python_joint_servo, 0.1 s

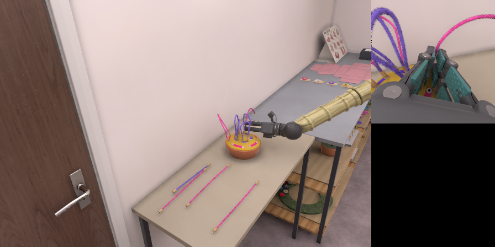R joints 55 58 92 103 -33 49 142, 855 -329 106, 99 1 -16, -7 -87 -50, 7. Torso joints 744. Base. Camera 281 865 847, 56 -68 -48, -79 -61 -8
arm.servo_j([0.965, 1.018, 1.599, 1.805, -0.576, 0.855, 2.476])
arm.gripper.move(0.007)
torso.move(0.744)
base.move(0.000, 0.000, 0.000)

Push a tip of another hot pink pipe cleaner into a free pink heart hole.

arm.servo_j([0.964, 1.007, 1.587, 1.797, -0.558, 0.834, 2.471])
arm.gripper.move(0.000)
